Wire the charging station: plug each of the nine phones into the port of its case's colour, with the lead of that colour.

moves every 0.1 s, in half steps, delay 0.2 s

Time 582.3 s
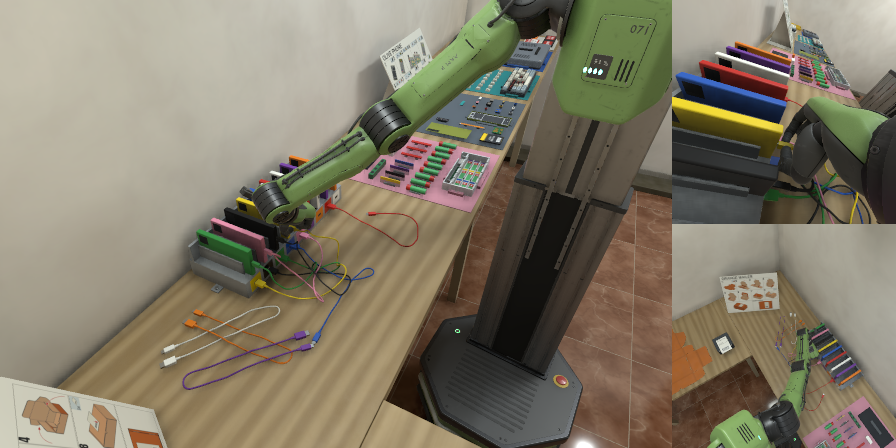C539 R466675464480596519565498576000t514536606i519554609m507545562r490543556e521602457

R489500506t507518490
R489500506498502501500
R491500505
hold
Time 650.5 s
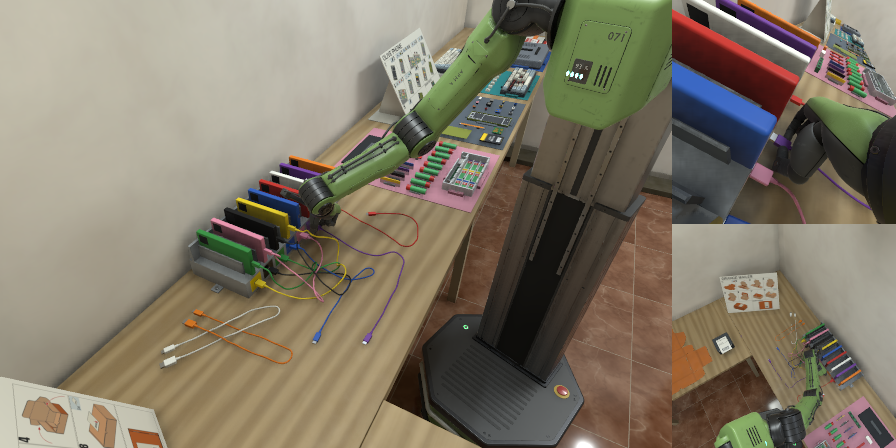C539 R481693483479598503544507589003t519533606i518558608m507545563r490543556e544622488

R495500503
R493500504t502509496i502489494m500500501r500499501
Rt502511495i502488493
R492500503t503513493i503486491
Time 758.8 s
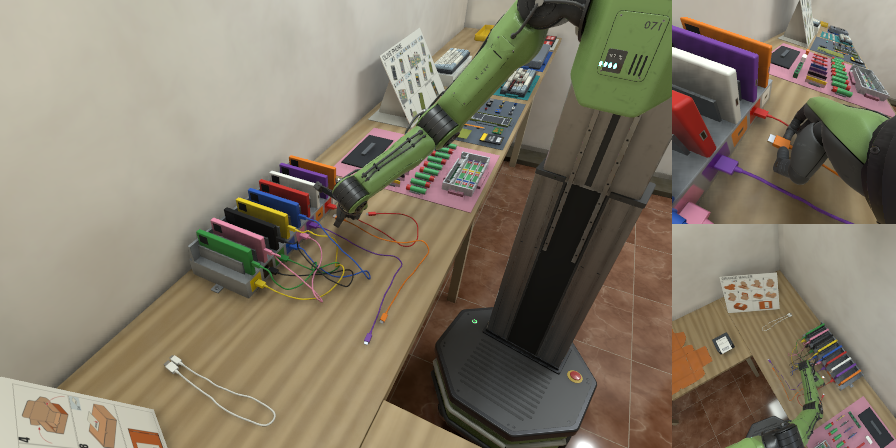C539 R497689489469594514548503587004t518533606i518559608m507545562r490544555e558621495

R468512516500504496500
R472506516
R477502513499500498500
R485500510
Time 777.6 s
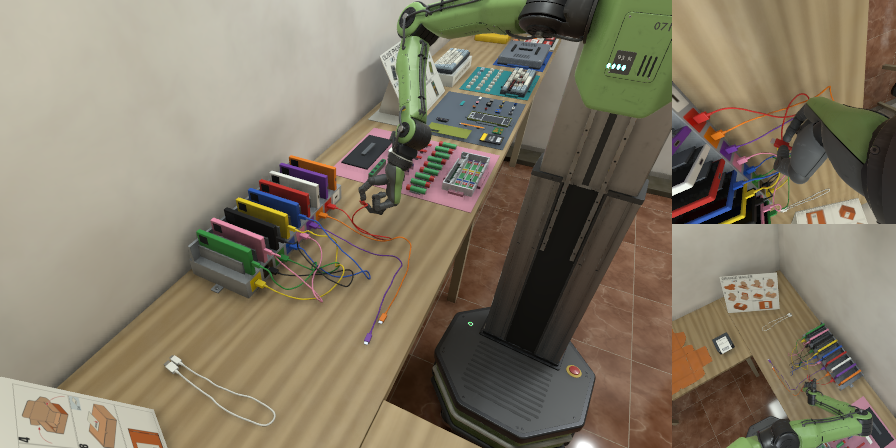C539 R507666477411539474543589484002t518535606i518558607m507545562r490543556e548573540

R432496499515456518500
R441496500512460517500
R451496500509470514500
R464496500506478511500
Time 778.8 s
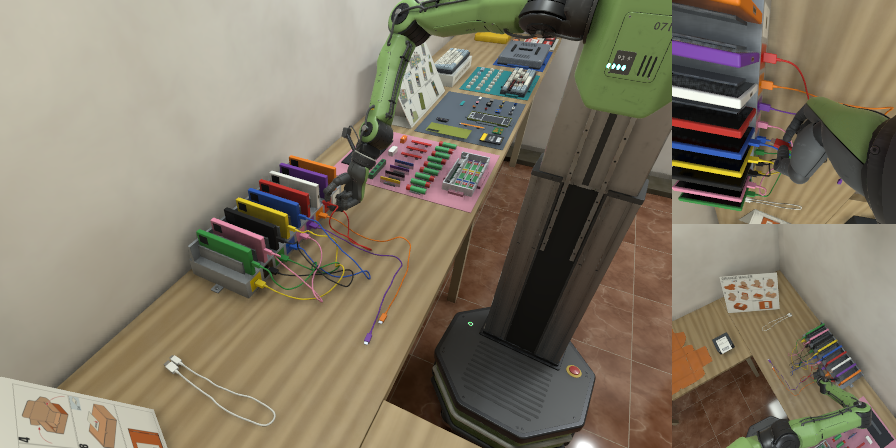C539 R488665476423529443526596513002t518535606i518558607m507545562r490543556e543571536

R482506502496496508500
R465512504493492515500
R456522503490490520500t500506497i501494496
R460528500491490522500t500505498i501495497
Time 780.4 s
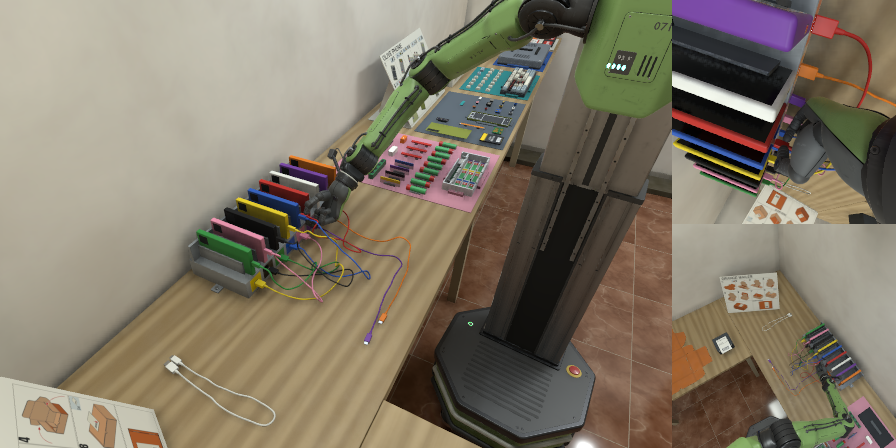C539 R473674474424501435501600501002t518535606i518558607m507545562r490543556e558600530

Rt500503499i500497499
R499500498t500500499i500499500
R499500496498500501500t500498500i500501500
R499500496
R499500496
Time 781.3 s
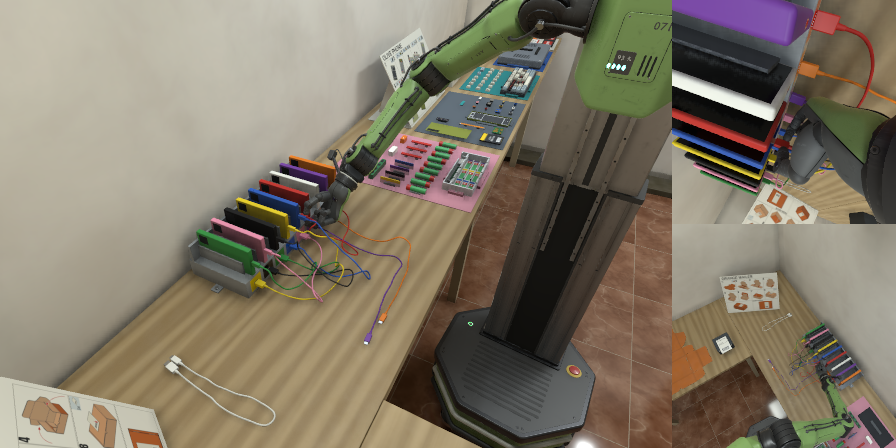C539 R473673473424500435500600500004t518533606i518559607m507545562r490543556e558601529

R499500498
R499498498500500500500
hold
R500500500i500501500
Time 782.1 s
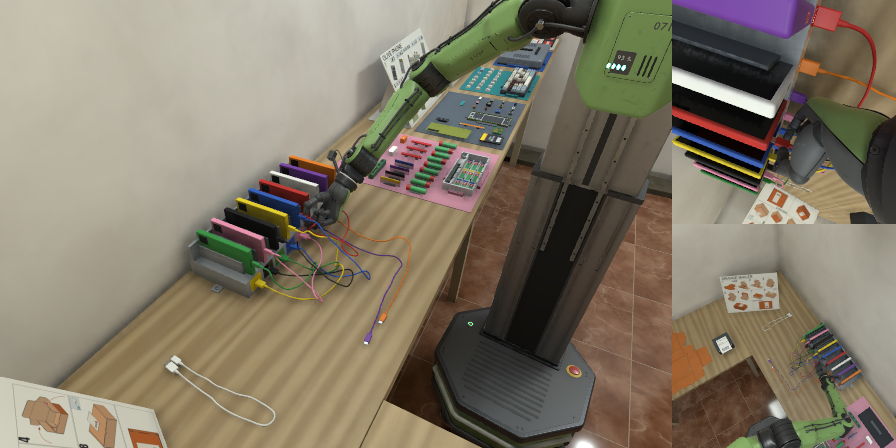C539 R472674473424500435500600499004t518533606i518560607m507545563r490543556e558601529

R501498502t501503498i501497498m499501502r500500501
Rt501506496i501493496m500500497r500500497
R501500502t501509494i502489494
Rt501509495m500500497r500500497
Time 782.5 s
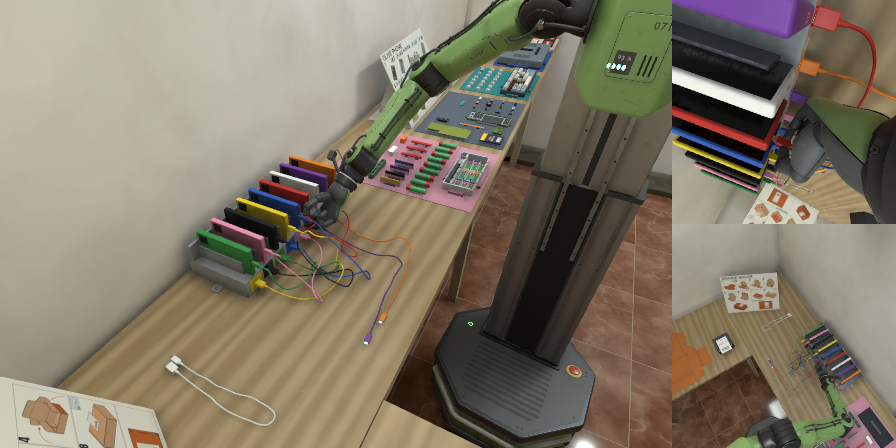C539 R472673473424500435500600500001t518535606i519559607m506544573r490540566e558601529

R503500503t501510495i502490495m500500497r500500497
R505500507501500497500m500500497
R508498512503498497500m500500497r500500497
R513498512505498496500m500500497r500501497
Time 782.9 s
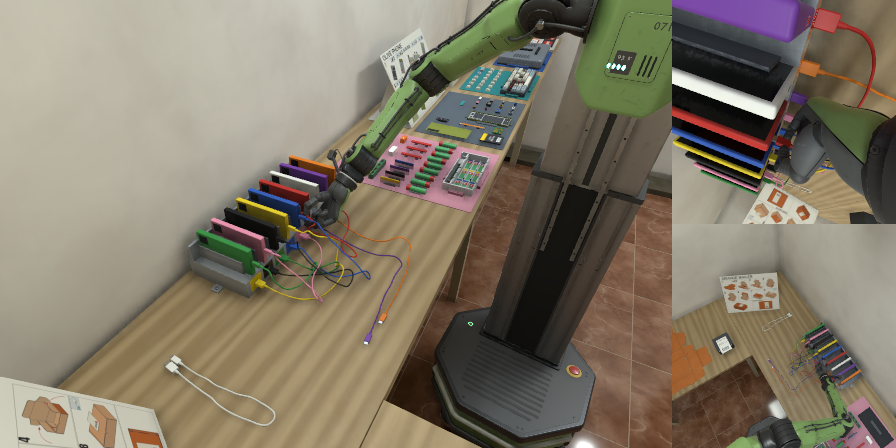C539 R473673473424500435500600500001t518535606i519558607m506543569r490540561e558600530

R514498514504498494500
R514498514m500500497r500501498
R507498508501500497500
hold
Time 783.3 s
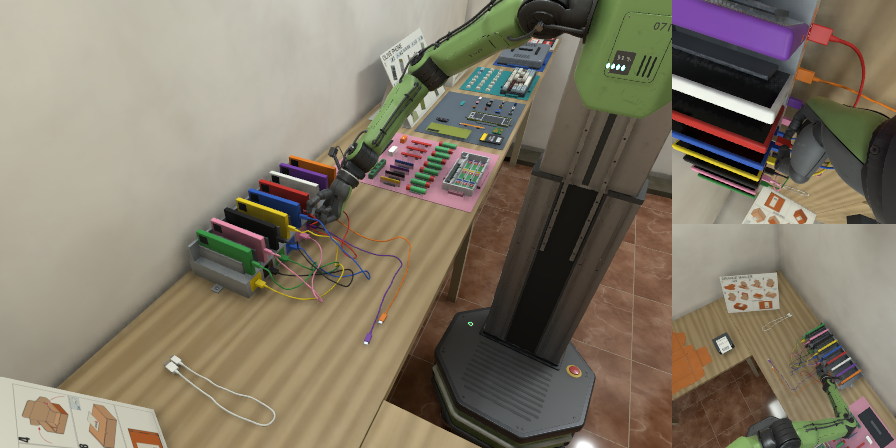C539 R475673476425504434503600502000t518536605i519558607m507543566r490541558e557596533

Ri502490495m500501499r500501499
hold
hold
hold
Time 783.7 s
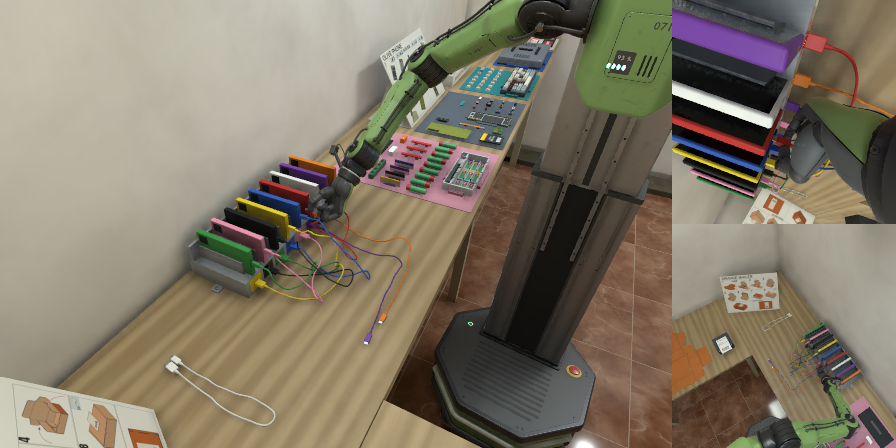C539 R475673476425505435504600503000t518536605i519558607m507544563r490542557e557596533

R502498506499500498500
R504498511498502494500
R504498516493502492500
R505496515490500491500
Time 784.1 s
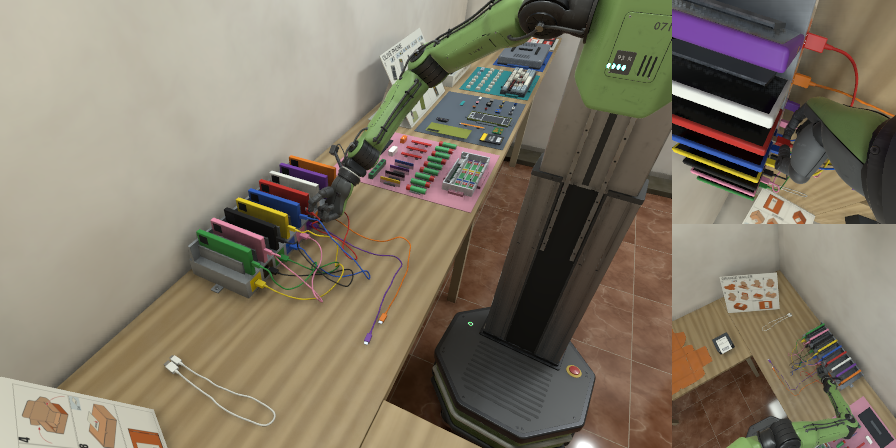C539 R476673477425506435505600503000t518536605i520558608m507544563r490542556e557595534

R505498515
R504498511501500496500
R503500508
R503500503
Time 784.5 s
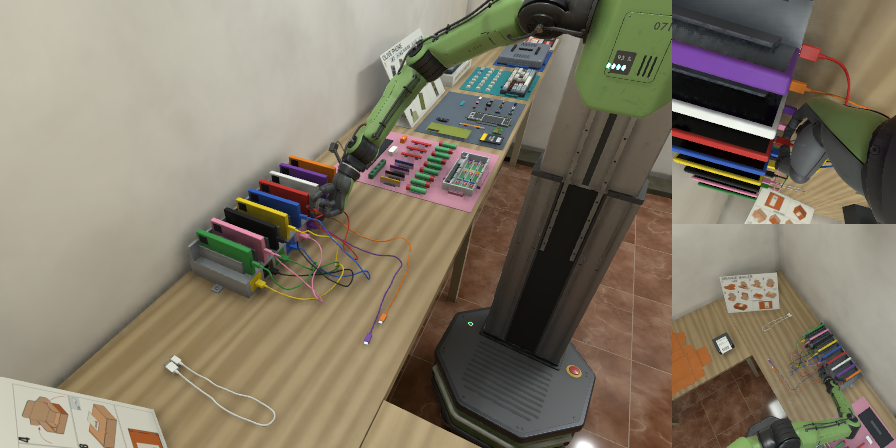C539 R476673480425507435511599498000t517536605i520558608m507544563r490542556e556592535

R503500503502500499500t502509496i501489493m500501499r500501499
hold
hold
hold
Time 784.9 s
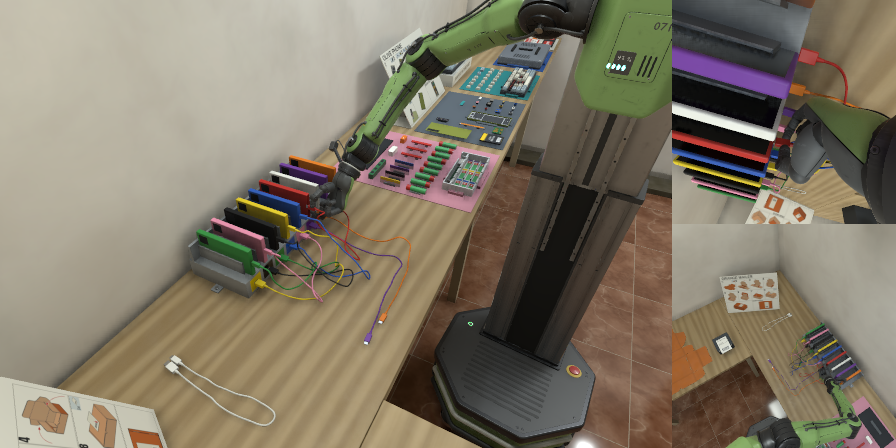C539 R477673481425508435512599499000t517536606i519557608m506545563r490543556e556591536

hold
hold
hold
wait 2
R504500499
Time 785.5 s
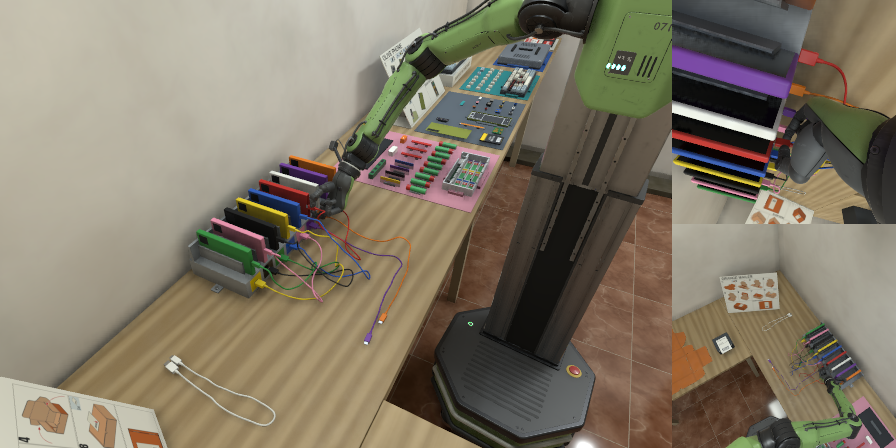C539 R477673481425508435512599500000t518536606i519557608m506545562r490543556e556591536

R508500497502500499500
R510500499
R511500502504500499500
R508500506504500499500
R506500504504500499500
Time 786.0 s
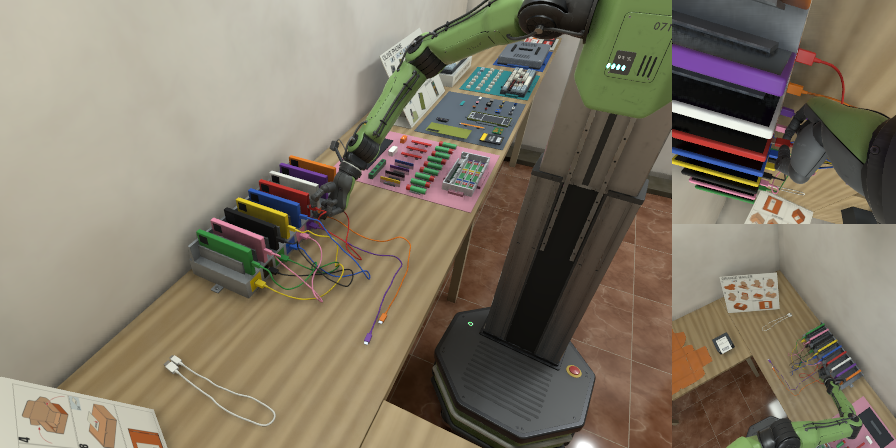C539 R478673481425510435512599501000t518536606i519557608m506545562r490543556e556590536

hold
hold
R500498500
hold
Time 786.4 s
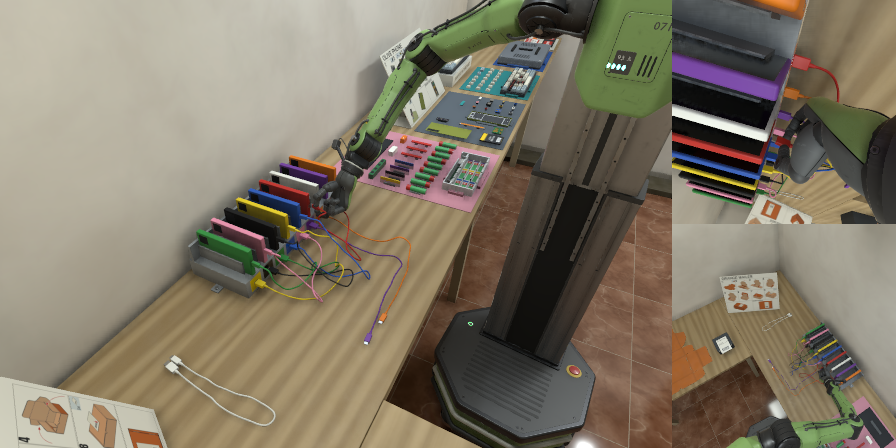C539 R479673481425512435513599503000t518536606i519557608m506545562r490543556e555589537

hold
hold
R500504500
R500514500e500514500
R500526500t503509496e498524501
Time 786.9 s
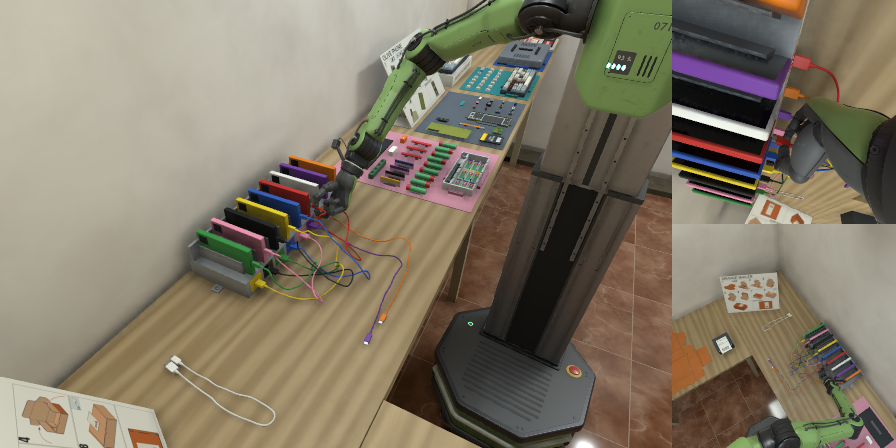C539 R479673481425512435513599503000t518536606i519557608m506545562r490543556e555590537

R499526498e496526501
R499516498e498514501
hold
hold
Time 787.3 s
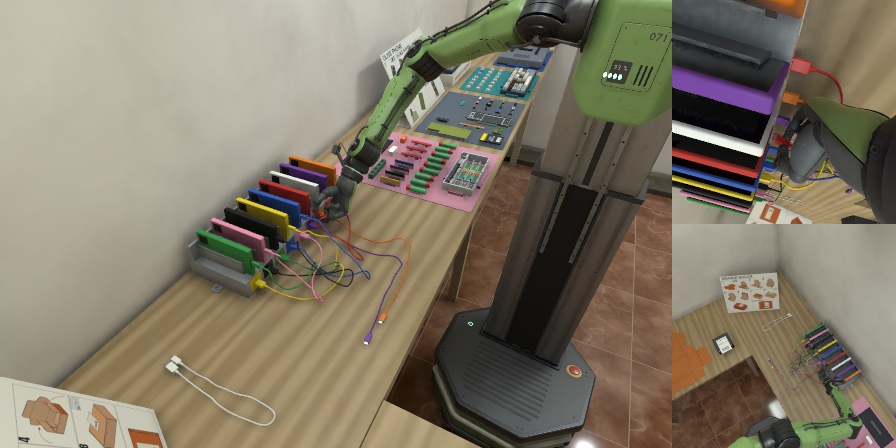C539 R479678481425512435513599503000t520536606i519557607m506545562r490543556e555594537

R503498501
hold
Rt500511496i502489493
R500494500497496499500t501516492i503484489m500500501
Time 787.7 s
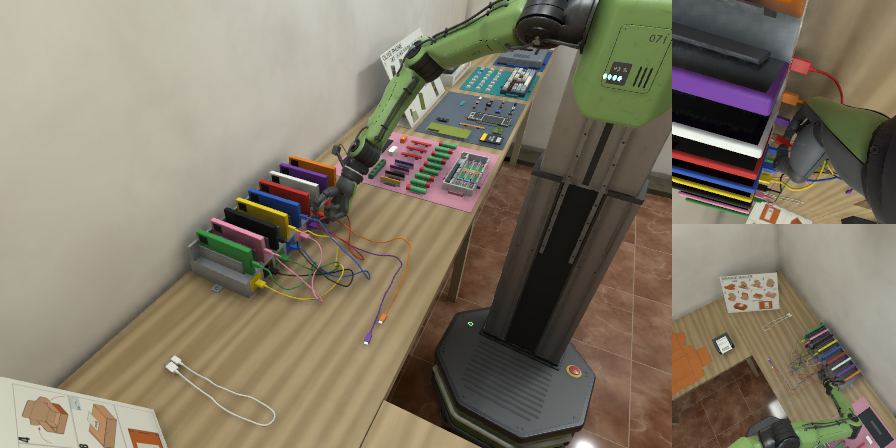C539 R479678481425512435513599503000t520536606i519557607m506545562r490543556e555594537

R498488501496490499500t501517491
R498484501496486499500i503483488
R500486500496486499500
R500486500496488499500
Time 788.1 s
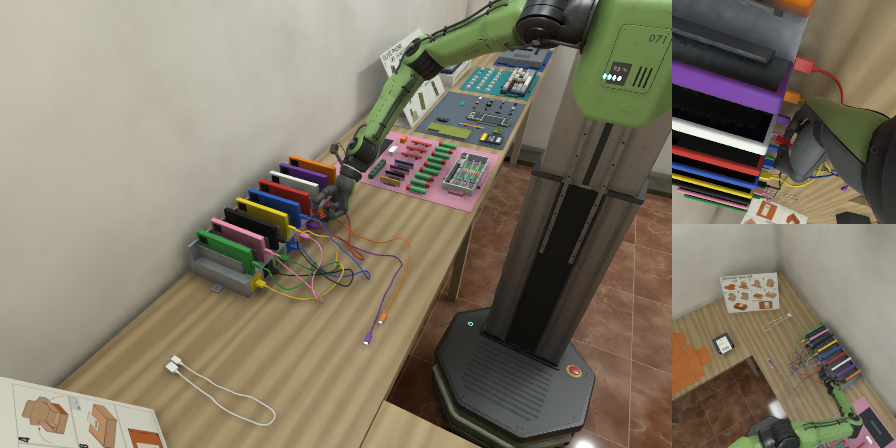C539 R479676481429511430514599501000t519537606i519557607m506545563r490543556e554592537

R501490502497490499500
hold
hold
hold
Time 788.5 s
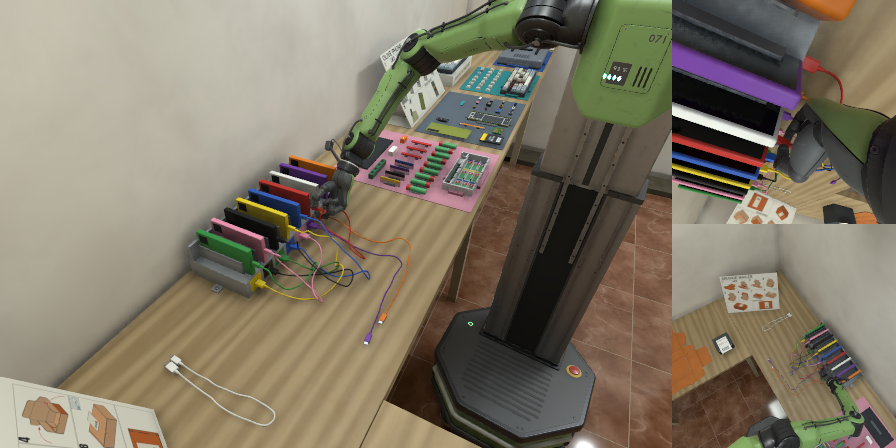C539 R479674481434510425514599500000t519537606i519557607m506545563r490543556e552589537

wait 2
R503498497
R508498493502500499500
R511498494504500499500
R509500495504500499500
R506500498
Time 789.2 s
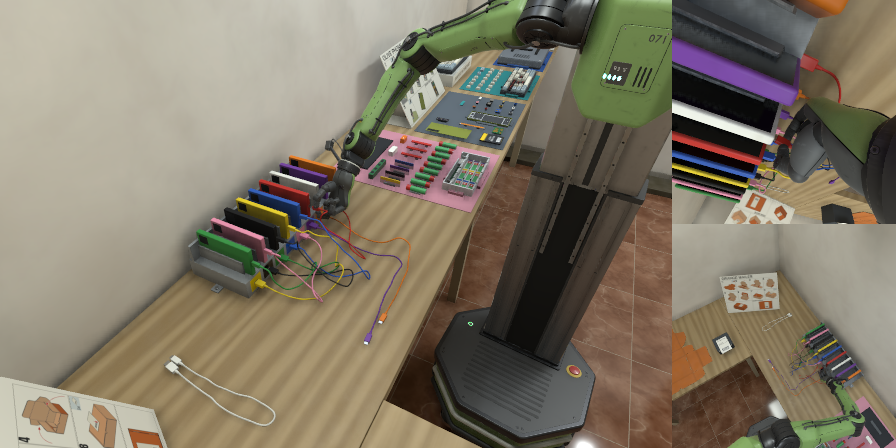C539 R480674480434511426515599502000t519537606i519557607m506545563r490543556e552588538

R504500499502500499500
hold
hold
hold
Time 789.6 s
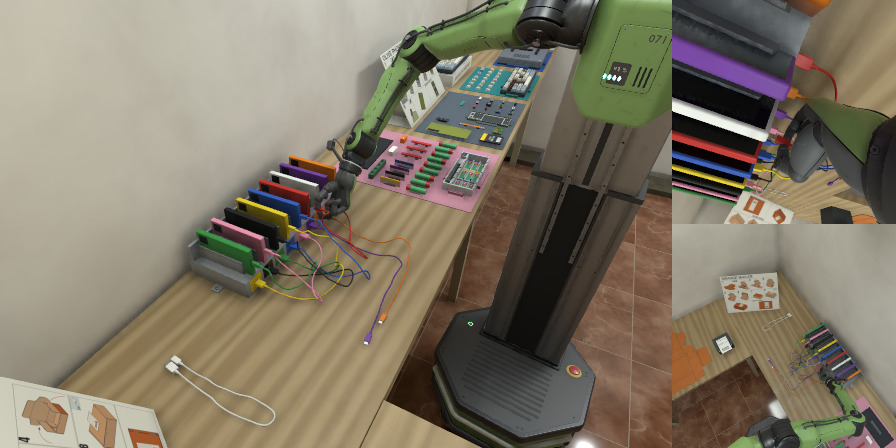C539 R481674480434513426516599503000t519537606i519557607m506545563r490543556e551587538

Rt500514493i503485490m500500499
Rt500512494i503487491
Rt500511495i502487492
Ri502488492
Rt501510496i502489493
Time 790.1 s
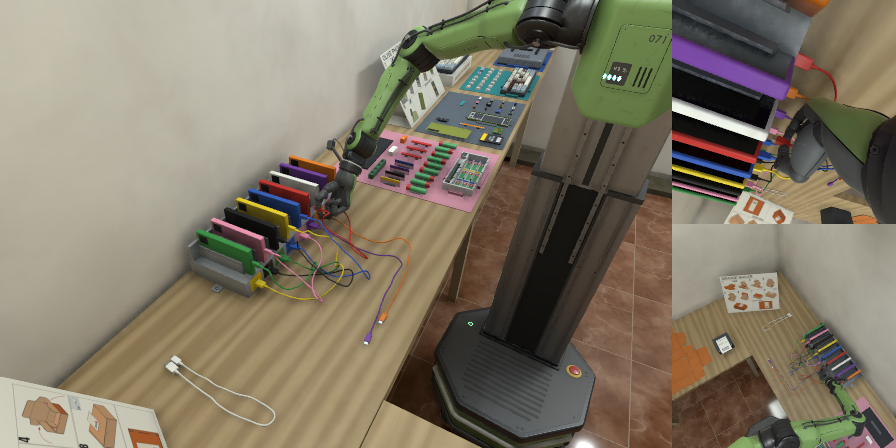C539 R481674480434513426516599503000t518536606i519557607m506545562r490543556e551587538

hold
hold
Rt504509496
hold
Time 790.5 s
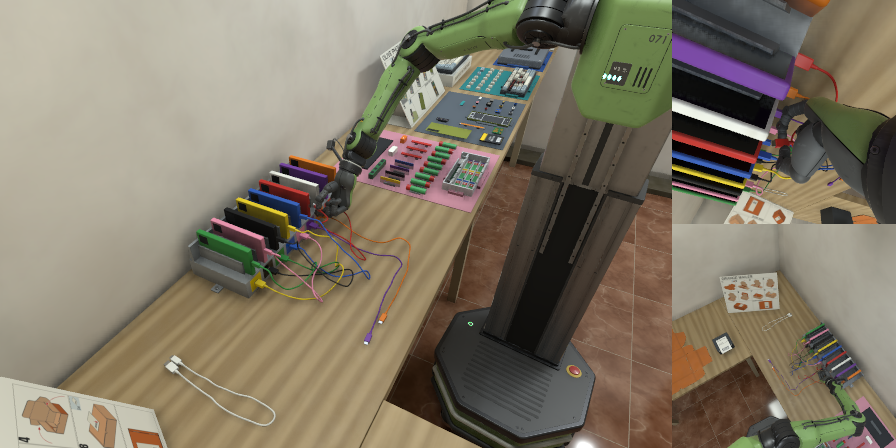C539 R481674480434513426516599503000t516536606i527555606m506545562r490543556e551587538

R498500501496500499500
R494502502490500501500t504510495i494490493
R493504505487502500500t505510495
R493502505487502500500
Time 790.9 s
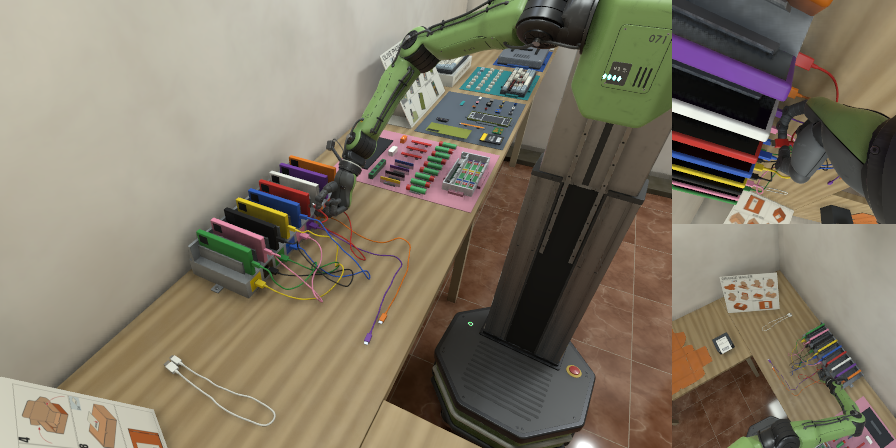C539 R480674480434509425515599499000t517536607i524556607m506545562r490543556e552589538

R495500504492500501500t504510495i497490494
R497500503
hold
R498498501i502492496
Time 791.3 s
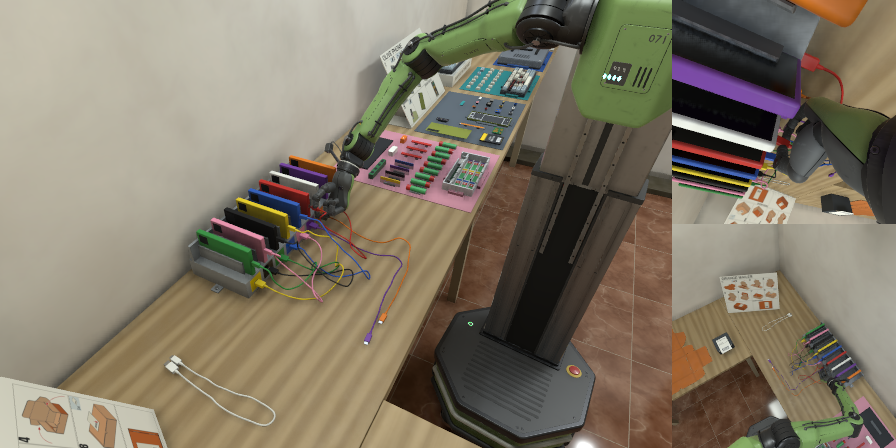C539 R480674481434506425515599494001t521535607i519557606m506545562r490543556e553592537

R499498498498500501500
hold
R500500500
hold
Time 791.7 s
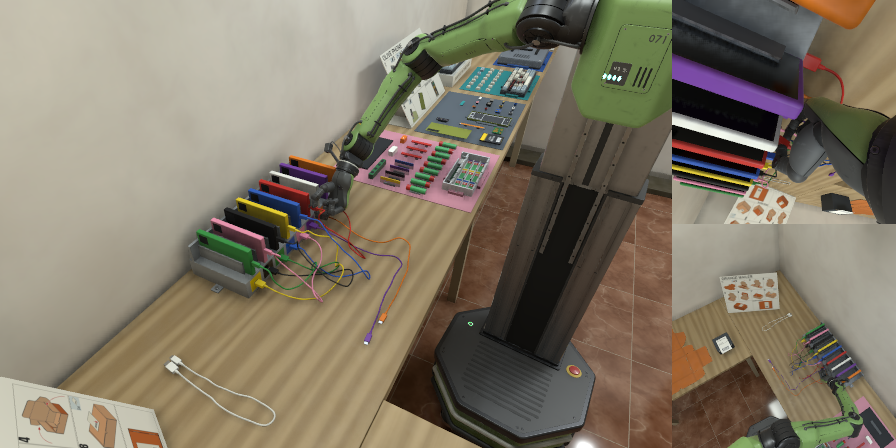C539 R479674481434505425515599493001t521536607i520557607m506545562r490543556e553592537

hold
hold
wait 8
Rt500510495i501491495
R502500499502500499500
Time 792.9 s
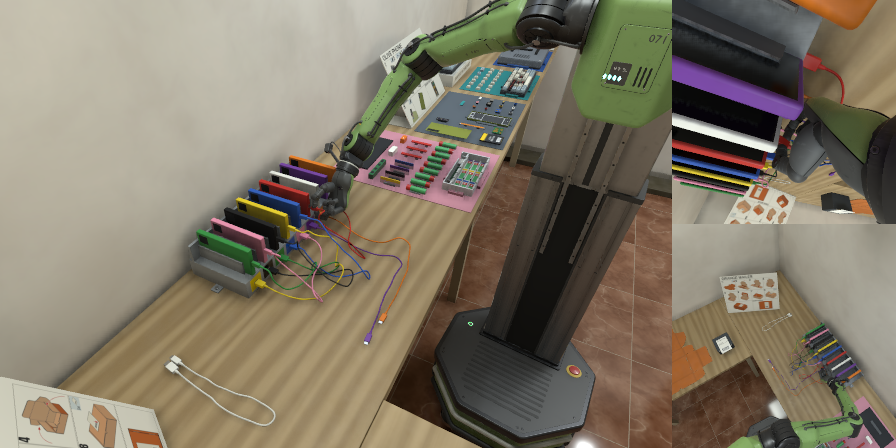C539 R479674481434505425515599493001t521536607i520557607m506545562r490543556e554592537

R504500499506502500500
R505500496510502499500
R507500495512504498500
R508500493512506498500
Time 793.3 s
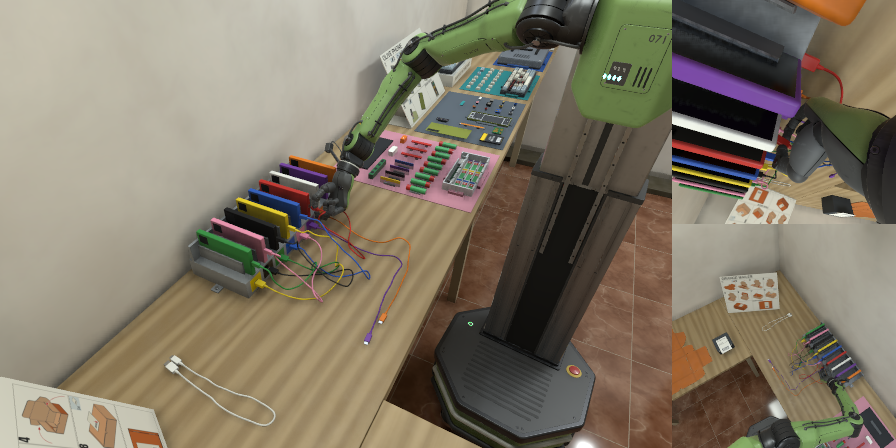C539 R480674481433508426516599497001t520536607i520557607m506545562r490543556e553591537

R510500492513508500500
R508500493511506500500
R505500496506504500500
hold
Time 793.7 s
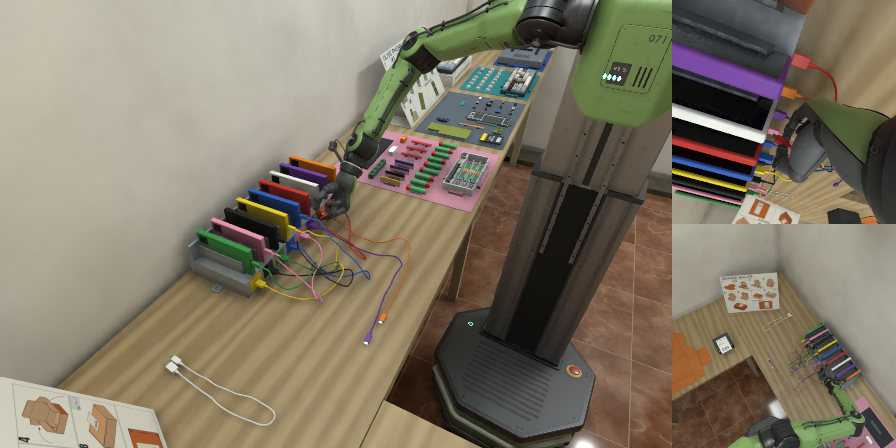C539 R481675480430515430516599505001t520536607i520557607m506545562r490543556e552588538

hold
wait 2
R499498503501496502500
R495498504502492506500
R491496505503490508500
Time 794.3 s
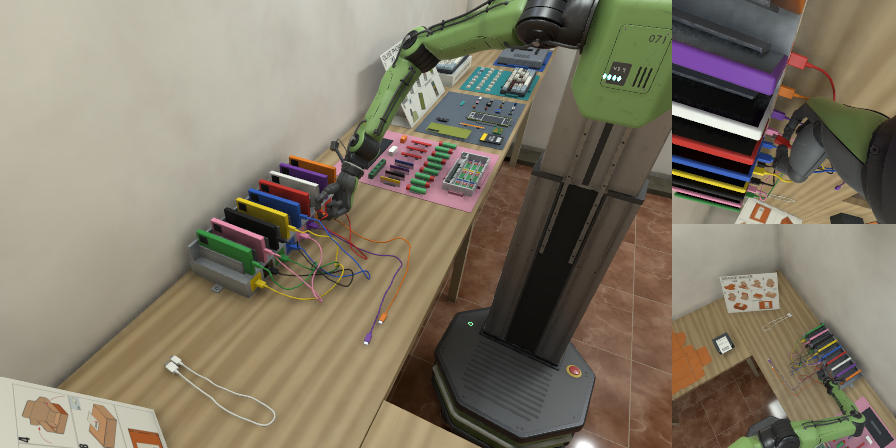C539 R481674480430515430516599506001t520536607i520557607m506545562r490543556e552588538

R492496503500490506500
R492496503498492505500
R495498504
R499498503498498501500
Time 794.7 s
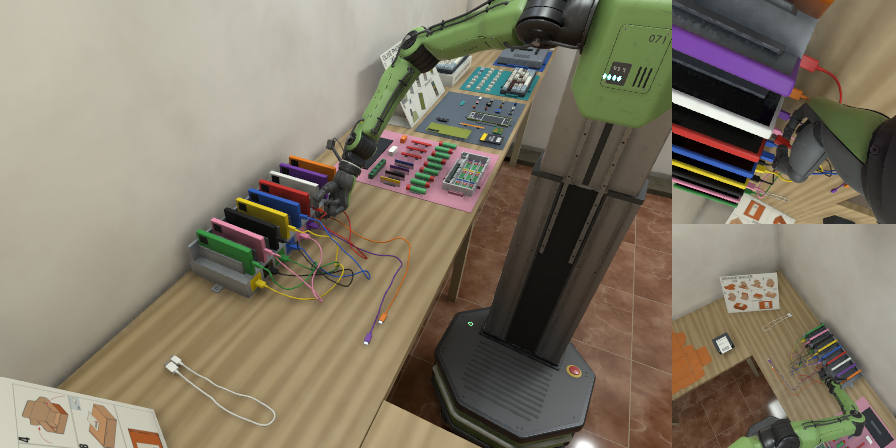C539 R480674480435513425511599507001t520536607i520557607m506545562r490543556e551588537

R500500500
hold
hold
hold
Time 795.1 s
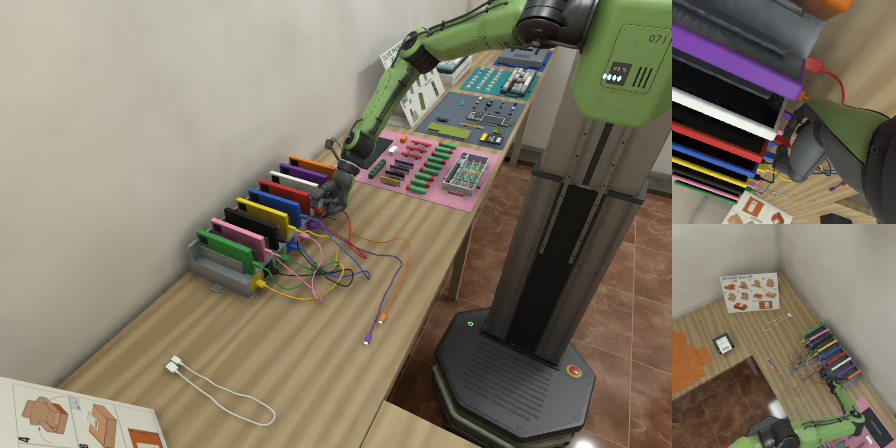C539 R479674481435512425511599506001t520536607i520557607m506545562r490543556e552589537

R498498501498500501500
R496498501
R496498501
R496500501
R496498501498500501500
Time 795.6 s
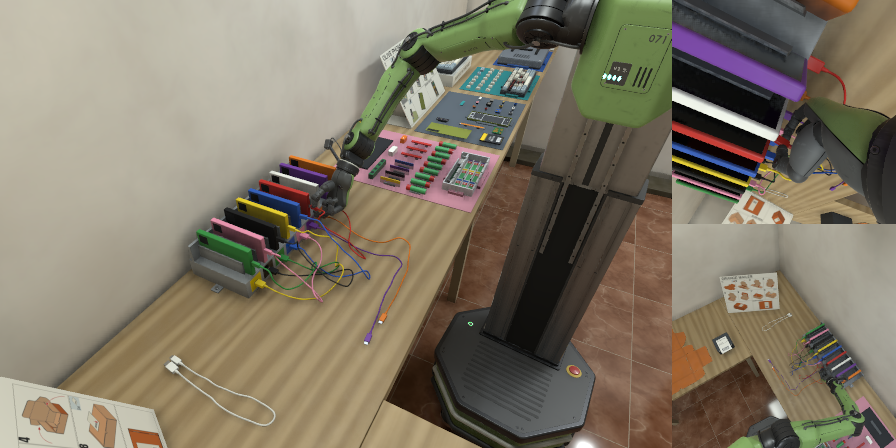C539 R479673481435511425511599505001t520536607i520557607m506545562r490543556e552589537

R496498499
hold
R496498499
R498498501
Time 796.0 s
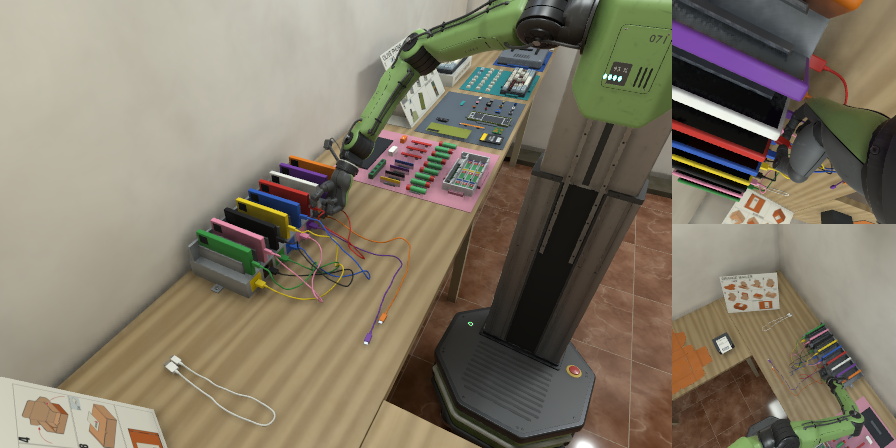C539 R478673481435510425510599504000t520536606i520557607m506545562r490543556e552589537

R499500503
hold
R498500505
R498500505
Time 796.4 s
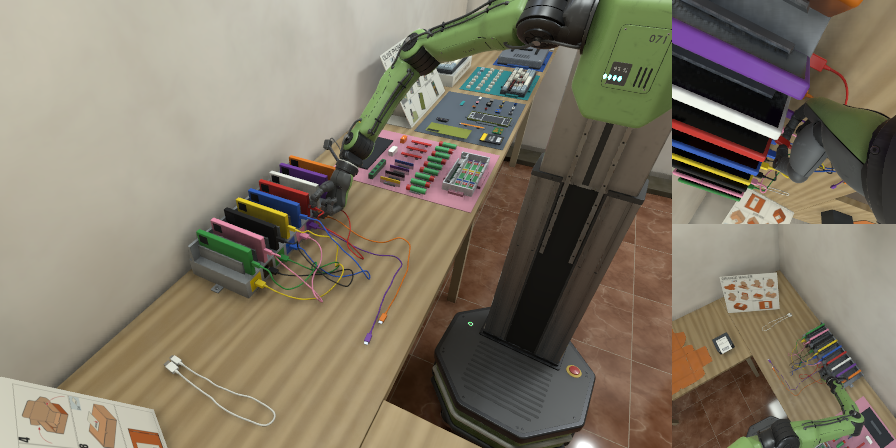C539 R478673481435510425510599504000t520536606i520557607m506545562r490543556e552589537

hold
hold
hold
hold
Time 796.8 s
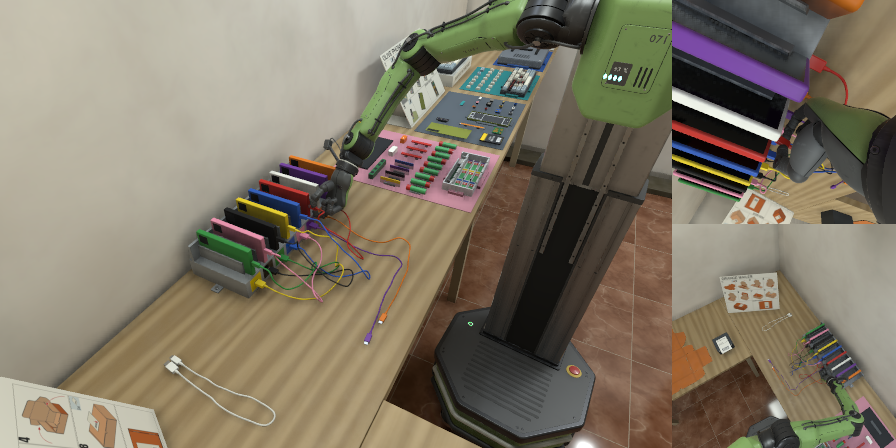C539 R478673481435510425510599504000t520536606i520557607m506545562r490543556e552589537

hold
R496500501
R496500501501500502500
R496502501499500503500
hold
R496500501498500501500
